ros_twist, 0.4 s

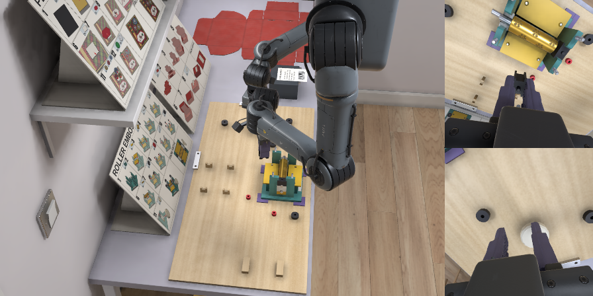R 247 -218 87, 0 0 -100, 97 -26 0, 36. L 205 -4 166, 0 1 -100, -29 96 1, 16. Base. Camera 108 1310 1498, 12 -70 -71, -99 -14 -3

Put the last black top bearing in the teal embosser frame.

right_twist: {linear: {x: 0.000, y: 0.000, z: 0.000}, angular: {x: 0.00, y: 0.00, z: 0.00}}
right_gripper: {position: 0.036}
left_twist: {linear: {x: -0.138, y: -0.126, z: -0.009}, angular: {x: -0.01, y: 0.00, z: -0.61}}
left_gripper: {position: 0.000}
cmd_vel: {linear: {x: 0.000, y: 0.000}, angular: {z: 0.000}}
